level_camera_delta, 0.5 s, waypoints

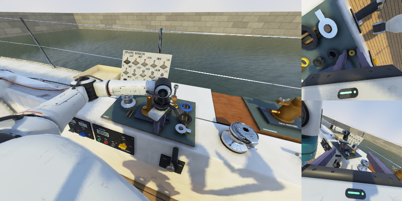R 355 220 -90, -47 7 88, 86 -21 47, 128. L 45 465 316, 0 100 0, -61 0 -79, 40. Base. Head 33 40. Camera 495, 0 65 76, 100 0 0

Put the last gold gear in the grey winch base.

L500502500500500500481 E499500
